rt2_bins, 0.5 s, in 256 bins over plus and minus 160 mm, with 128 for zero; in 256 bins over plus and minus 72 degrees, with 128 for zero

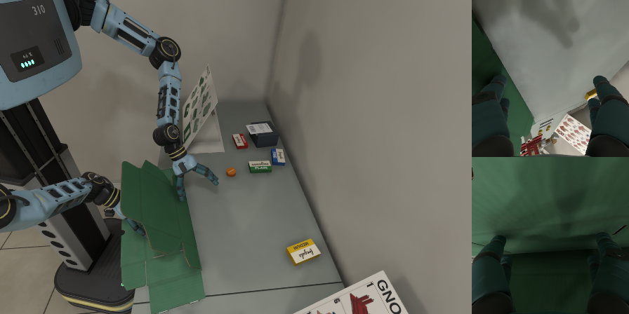R 363 -77 825, 68 20 -70, -26 96 1, 112, tips 15 -68 130, 19 69 130, -19 65 132, -19 -65 131. L 486 44 868, 55 -22 -81, 81 39 44, 112, tips 19 66 131, 19 -67 131, -19 -69 129, -19 66 131. Base. Camera 662 -506 1524, -7 75 -66, 98 17 8

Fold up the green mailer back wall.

0 126 128 129 130 122 128 15 129 129 129 128 125 129 128 128 128 128 128 128 119 124 124 134 131 131 43 128 118 128 128 144 131 128 146 132 128 118 128 128 128 128
